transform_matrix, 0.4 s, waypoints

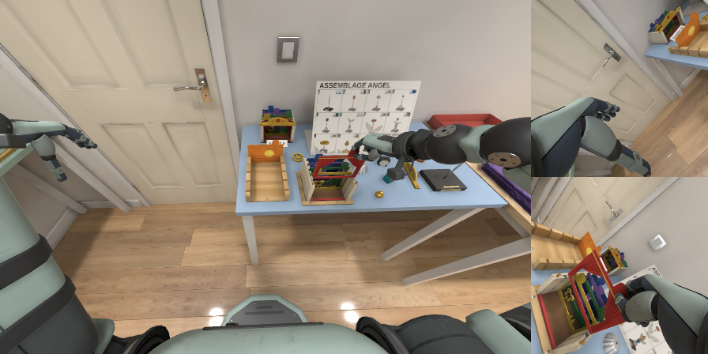R 481 -283 1004, 19 5 -98, 90 39 20, 0, tips 18 54 93, 18 64 107, 3 57 107, -8 27 57. L 421 399 1090, 0 0 -100, -100 0 0, 81, tips 13 10 103, 18 -89 104, 3 -89 105, -11 -90 102. Base. Camera 130 -3 1362, 64 -2 -77, -3 -100 0
right matrix: -0.388 0.901 0.194 0.481 0.921 0.386 0.053 -0.283 -0.027 0.199 -0.980 1.004; gripper: 0.000; thumb: 0.018 0.054 0.093; index: 0.018 0.064 0.107; middle: 0.003 0.057 0.107; ring: -0.008 0.027 0.057
left matrix: 0.000 -1.000 -0.002 0.421 -1.000 0.000 0.000 0.399 0.000 0.002 -1.000 1.090; gripper: 0.081; thumb: 0.013 0.010 0.103; index: 0.018 -0.089 0.104; middle: 0.003 -0.089 0.105; ring: -0.011 -0.090 0.102
base: 0.000 0.000 0.000

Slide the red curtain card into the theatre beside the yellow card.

right matrix: -0.391 0.900 0.191 0.481 0.920 0.388 0.054 -0.283 -0.026 0.197 -0.980 0.986; thumb: 0.018 0.065 0.083; index: 0.018 0.059 0.106; middle: 0.003 0.052 0.105; ring: -0.007 0.027 0.057
left matrix: 0.000 -1.000 -0.001 0.421 -1.000 0.000 -0.001 0.400 0.001 0.001 -1.000 1.090
